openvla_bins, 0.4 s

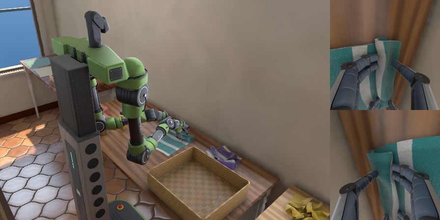R 139 179 1930, 37 61 71, -67 70 -26, 28, tips 0 -23 145, 12 22 147, -12 22 147. L 25 123 2029, 36 61 70, 66 -70 27, 27, tips 0 23 145, 12 -22 146, -12 -22 147. Base. Camera 1920, 1 -88 -48

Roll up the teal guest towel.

129 130 130 118 123 138 0 128 141 122 128 118 124 128 118 124 129 130 130 117 122 138 7 128 119 124 128 135 125 128 135 125 128 128 128
